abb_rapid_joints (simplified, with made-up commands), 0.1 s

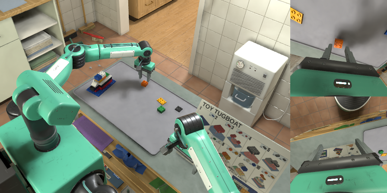R joints 100 65 -78 131 -72 103 -111, 406 -277 255, 0 0 -100, 0 100 0, 110. L joints 88 31 -98 56 94 -81 41, 767 299 60, 0 -1 -100, -27 96 0, 44. Torso joints 597. Base. Camera -74 -566 1158, 49 50 -72, 72 -69 1
T_ROB_R: MoveAbsJ [100.4,65.0,-77.7,131.3,-72.2,103.1,-111.2], v10, fine, tool0;
T_ROB_R: g_MoveTo 110.0;
T_ROB_L: MoveAbsJ [88.5,31.0,-98.5,56.4,94.3,-81.3,40.6], v10, fine, tool0;
T_ROB_L: g_MoveTo 43.5;
Set_torso [597.4];
Set_base [0.0,0.0,0.0];

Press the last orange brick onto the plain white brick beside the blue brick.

T_ROB_R: MoveAbsJ [100.3,65.0,-77.8,131.3,-72.2,103.1,-111.2], v10, fine, tool0;
T_ROB_L: MoveAbsJ [88.3,30.8,-98.4,56.3,94.1,-81.0,40.6], v30, fine, tool0;
Set_base [-0.1,0.0,0.0];
